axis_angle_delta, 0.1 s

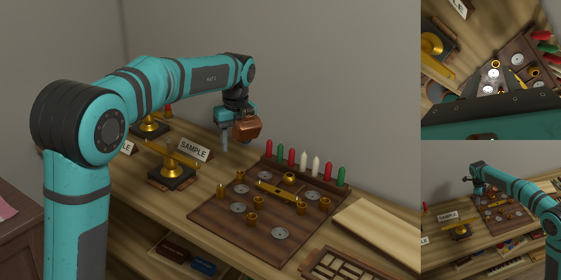R 719 193 126, 0 0 -100, 91 -41 0, 50. Camera -80 -537 782, 60 62 -51, 71 -70 -2

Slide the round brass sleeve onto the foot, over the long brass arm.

position: 3.9 -5.4 -2.1; rotation: -0.04 -0.01 -1.00 10.0
